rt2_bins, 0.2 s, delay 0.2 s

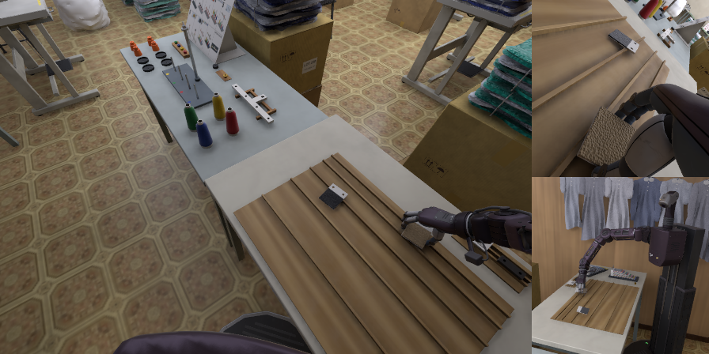R 481 -313 809, 0 1 -100, 55 84 0, 55, tips 13 5 105, 20 71 105, 5 73 105, -8 34 51, -17 33 46. Base. Head 15 54. Camera 122 16 1437, 56 16 -81, 26 -96 0

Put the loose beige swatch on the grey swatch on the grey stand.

0 128 128 159 128 128 128 129 128 128 128 128 128 128 128 128 128 128 128 128 128 128 128 128 128 128 128 128
